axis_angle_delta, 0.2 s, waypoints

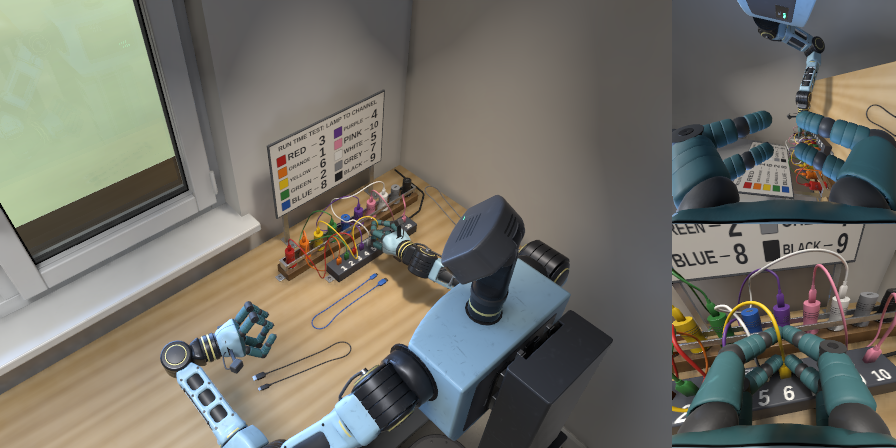R 589 -245 86, 97 -14 -21, -15 -99 -7, 0, tips 19 -7 130, 19 4 131, -19 8 130, -19 -8 130. L 399 253 257, -28 -96 0, -17 4 -98, 20, tips 19 18 109, 19 -18 109, -19 -18 109, -19 19 109. Base. Camera -262 612 1294, 55 -45 -70, -65 -76 -2

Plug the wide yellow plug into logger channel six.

right position: 0.0 0.0 -0.1; rotation: 0.52 0.86 0.02 0.1; gripper: 0.1; thumb: 0.0 -0.6 0.1; index: 0.0 0.7 0.0; middle: 0.0 0.4 0.0; ring: 0.0 -0.3 0.0
left position: 0.0 0.0 0.0; gripper: 2.0; thumb: 0.0 0.0 0.0; index: 0.0 0.0 0.0; middle: 0.0 0.0 0.0; ring: 0.0 0.0 0.0
base: 0.0 0.0 0.0
